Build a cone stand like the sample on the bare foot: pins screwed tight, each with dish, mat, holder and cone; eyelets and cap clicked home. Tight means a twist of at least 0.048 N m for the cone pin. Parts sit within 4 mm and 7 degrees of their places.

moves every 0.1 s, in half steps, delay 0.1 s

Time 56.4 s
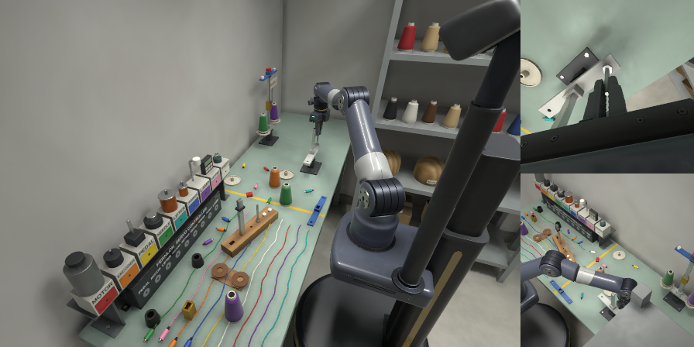C534 R569666583500600500579500562007e581591501

R502498496500524500500
hold
hold
hold
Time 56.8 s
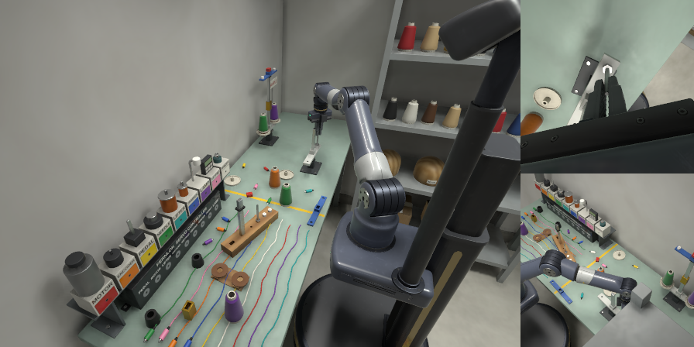C534 R569666583500600500593500536007e581590501

hold
R499500497500500500510
R499500497500500500507
hold
R501498498
R501498498500476500500
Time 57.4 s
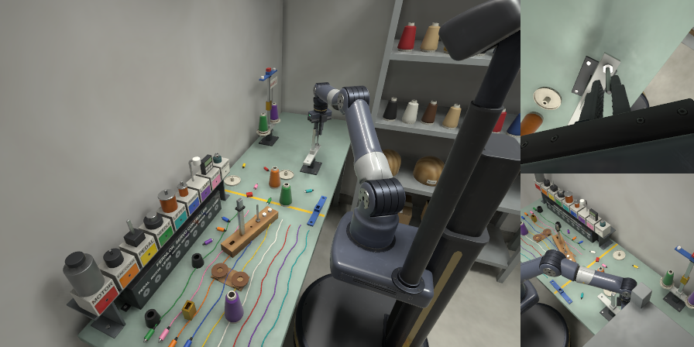C534 R569667582500600500593500535014e581591501

R501498498500432500500
R501498498500400500500
R501498498498392499500
R501498498498388499500
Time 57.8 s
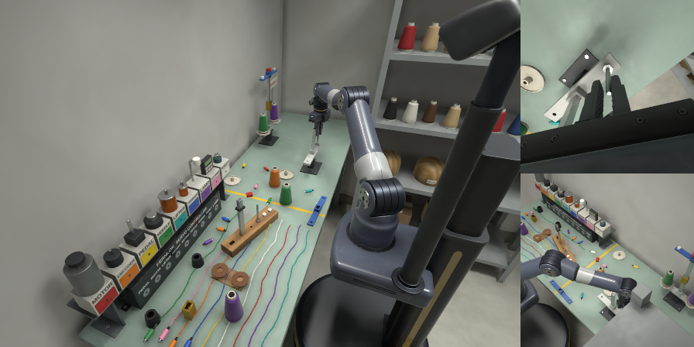C534 R569667582500600500570500572014e581590501

R501498498500388500500
R501498498499390502500
R501498498497390501500
R500498500498390499500
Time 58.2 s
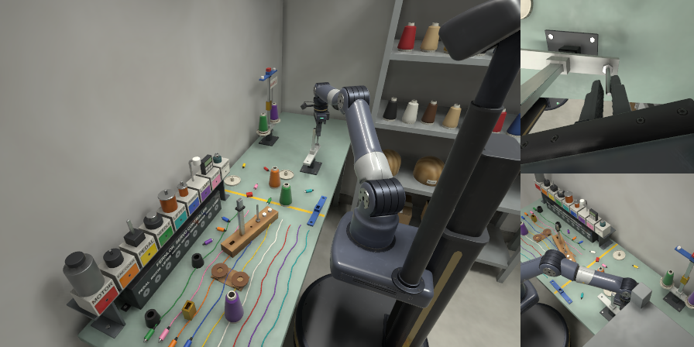C534 R569666582500600500483500599014e581591501

R499498497500388500500
R499498497500388500500
R501498498500390500500
R501500498500388500500
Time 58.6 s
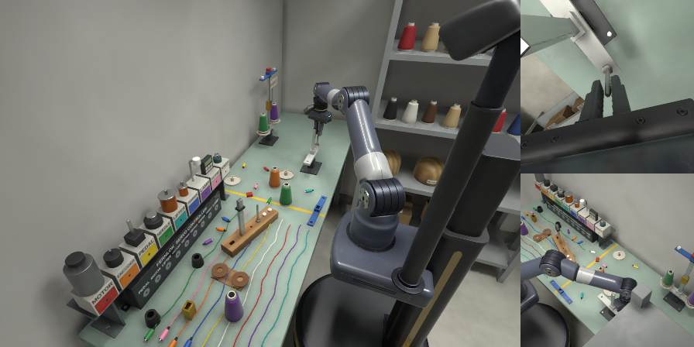C534 R569666582500600500421500562014e581591501

R501498498498388499500
R501498498498390499500
R501498498500388500500
R501498498500388500500
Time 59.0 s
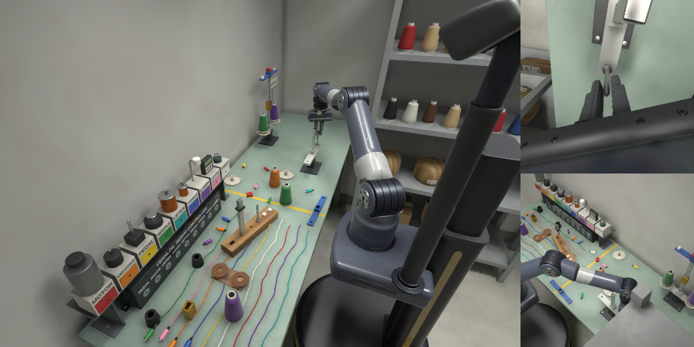C534 R569666582500600500401500483014e581591501

R501498498498388499500
R499500497498388499500
R499498497500390500500
R501498498500390500500
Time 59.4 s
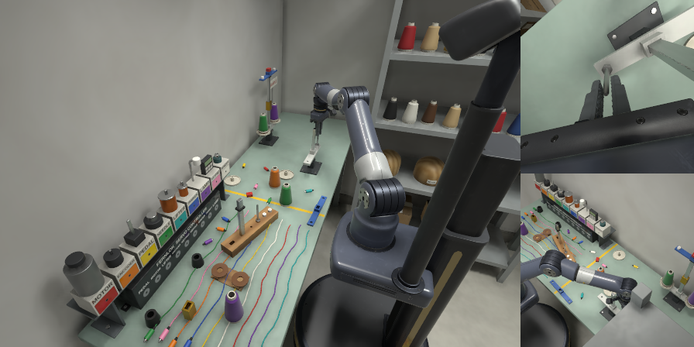C534 R569667582500600500455500411014e581590501

R501498498498388499500
R501498498498390499500
R500498500499390502500
R501498498499388502500
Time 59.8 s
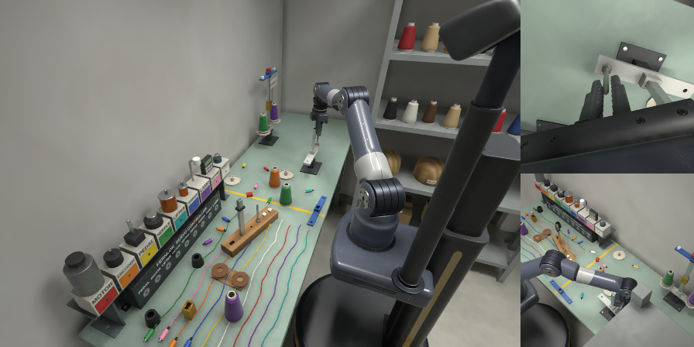C534 R569666582500600500527500404014e581591501

R501500498500388500500
R499498497500388500500
R499498497500390500500
R501498498500414500486
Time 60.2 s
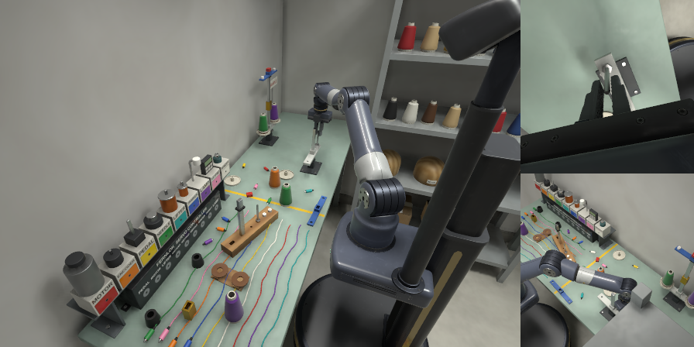C534 R569666582500600500590500456014e581591501

R501498498500456500500
hold
hold
R501498498500526500500
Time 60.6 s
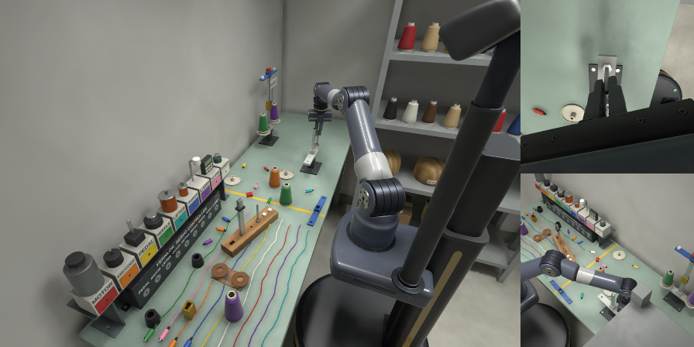C534 R569666582500600500600500494007e581591501

R501498498500570500500
R501498498500602500500
R501498498501610498500
R501498498501610498500
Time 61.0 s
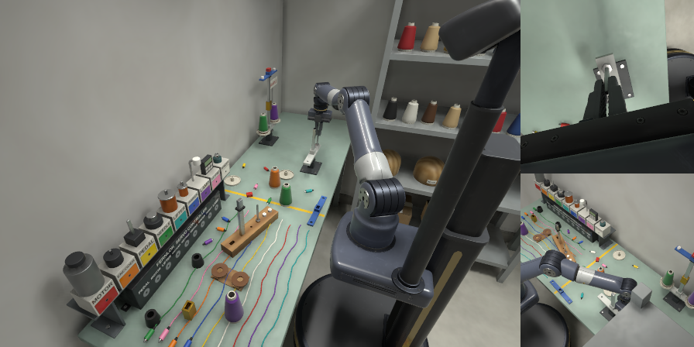C534 R569666582500600500587500451007e581591501

R501498498502612501500
R501500498502612501500
R501500498500610500500
R498500499500610500500
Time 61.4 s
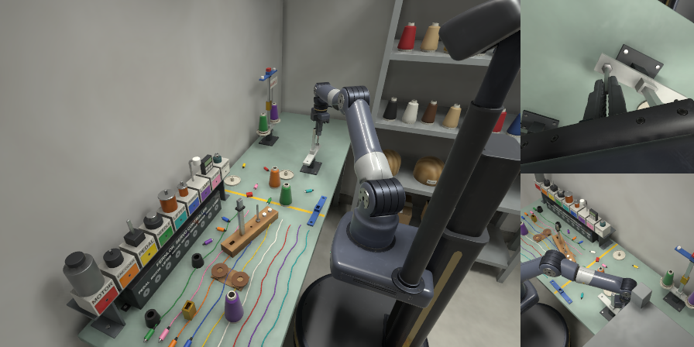C534 R569666582500600500522500403007e581590501

R499500497502612501500
R499500497503614499500
R499500497500612500500
R499500497500612500500
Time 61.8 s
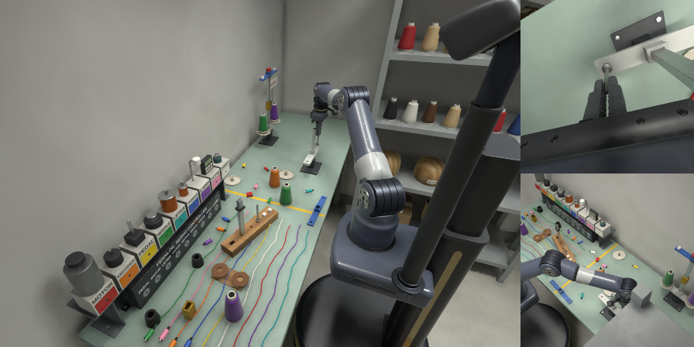C534 R569666583500600500434500425007e581591501

R500500496502610501500
R500500496502612501500
R499502497500614500500
R499502497500610500500
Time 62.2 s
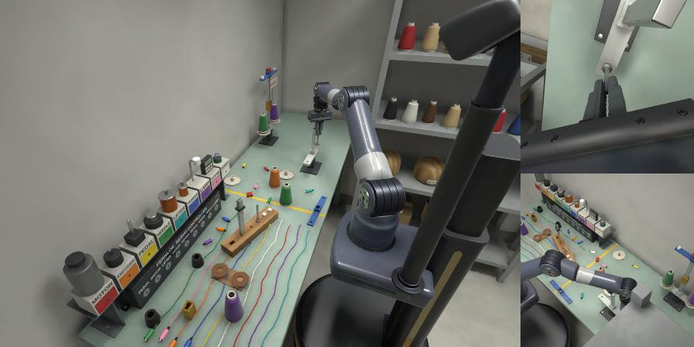C534 R569666583500600500401500488007e581590501

R500502496500610500500
R500502496502608501500
R500502496500612500500
R499502497500612500500
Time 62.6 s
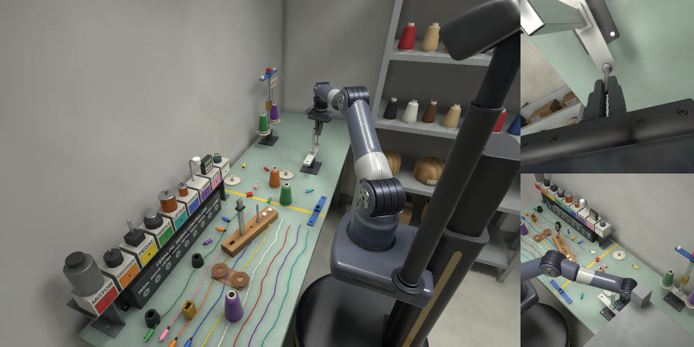C534 R569666583500600500424500565007e581591501

R499502497500612500500
R500502496501610498500
R500500496503612499500
R499500497502612501500
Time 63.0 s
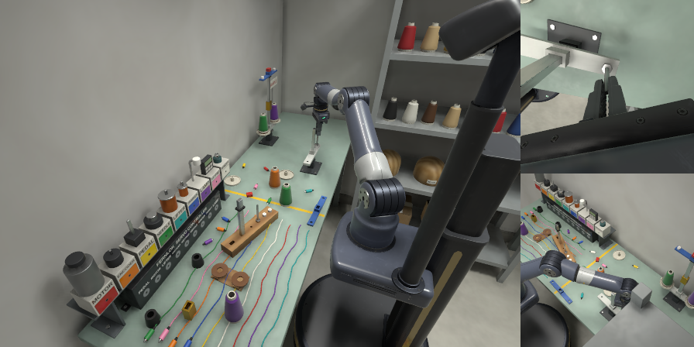C534 R569666583500600500498500600007e581591501

R499502497500610500500
R501500498500612500500
R501500498501612498500
R501500498501586498500
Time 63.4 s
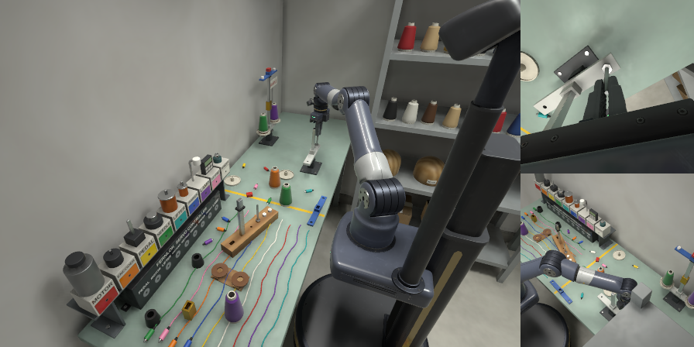C534 R569667582500600499573501568007e581591501

R501500498503542499500
hold
R501498498500500500500
hold
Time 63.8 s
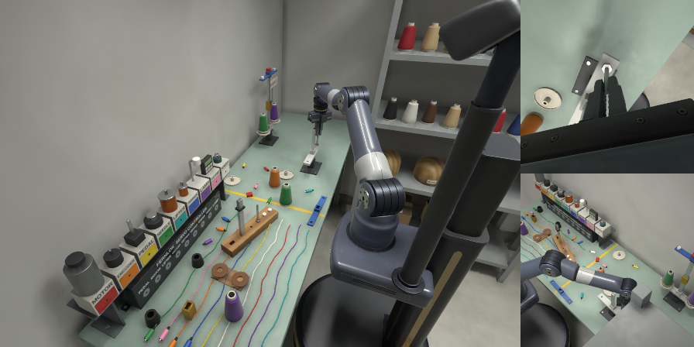C534 R569667582500600500594500535007e581591501

hold
R501498498500500500510
R501498498500500500507
hold
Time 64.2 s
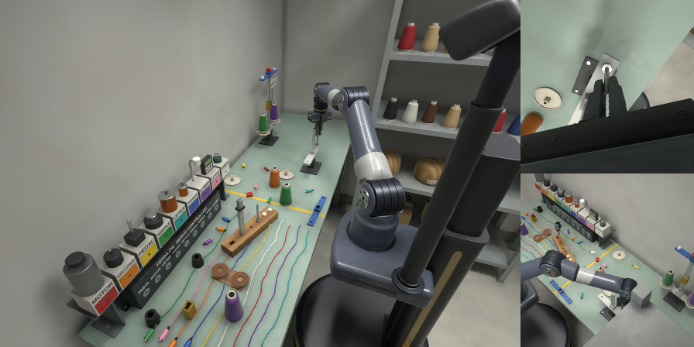C534 R569667582500600499594501535016e581591501

hold
R498500499501474498500
R498500499500430500500
R501498498500400500500
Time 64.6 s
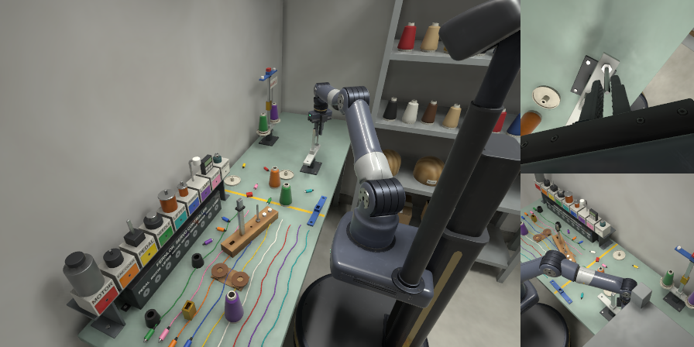C534 R569667582500600500591500542014e581591501

R501498498500392500500
R501498498500390500500
R501498498500390500500
R501498498498390499500
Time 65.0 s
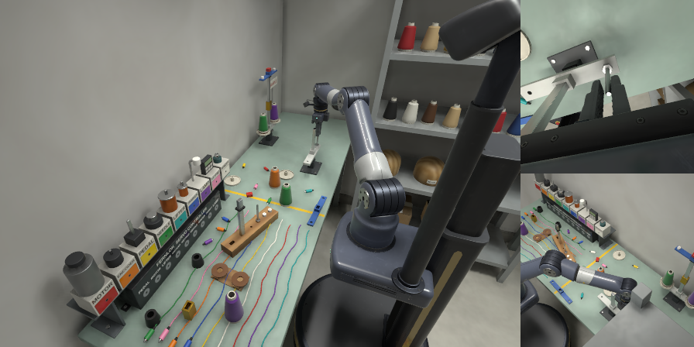C534 R569667583500600500534500594014e581591501

R499498497498388499500
R499498497499388502500
R501498498499388502500
R503498499498390499500
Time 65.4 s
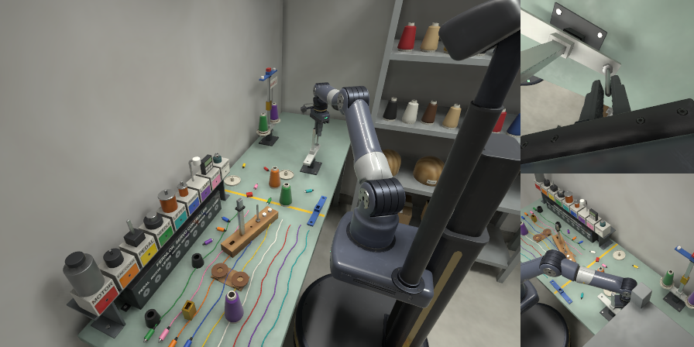C534 R568667582500600500453500588014e581591501

R501498498498390499500
R499498497500390500500
R499500497500390500500
R501498498500388500500
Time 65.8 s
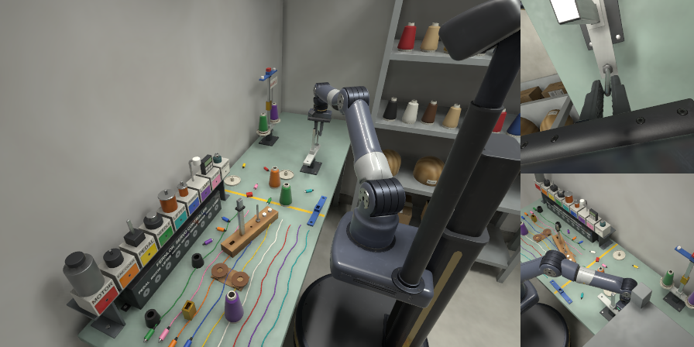C534 R569667582500600500403500525014e581591501

R501498498500390500500
R501498498498388499500
R501500498498386499500
R501500498500388500500
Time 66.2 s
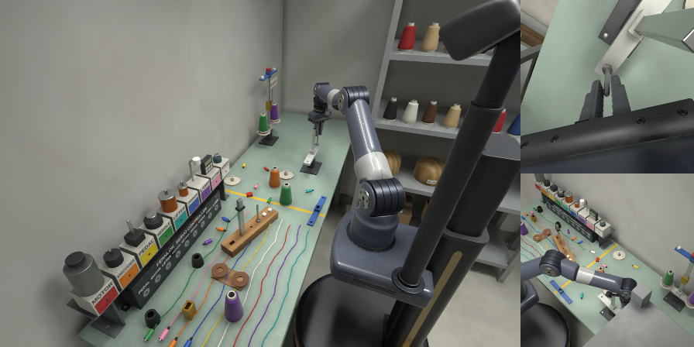C534 R569667582500600500417500445014e581591501

R501498498500390500500
R501496498498390499500
R501498498498390499500
R499500497500388500500
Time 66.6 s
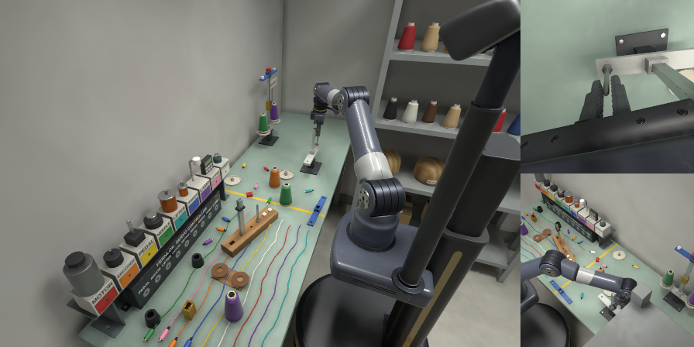C534 R569667582500600500486500401014e581591501

R499498497500388500500
R501498498500390500500
R501498498500388500500
R501498498498390499500
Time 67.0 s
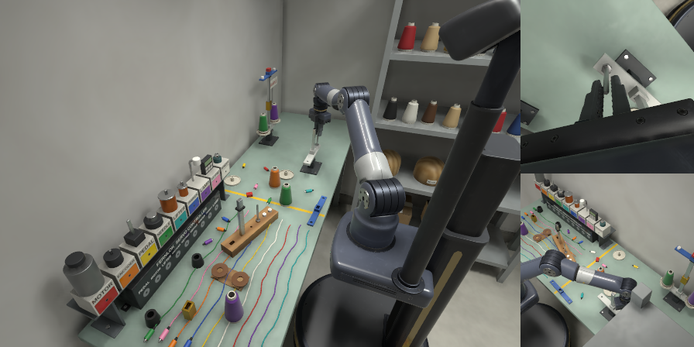C534 R569667582500600500564500424014e581590501

R501498498498388499500
R500500500499416502486
R501498498499460502500
R501498498500488500500
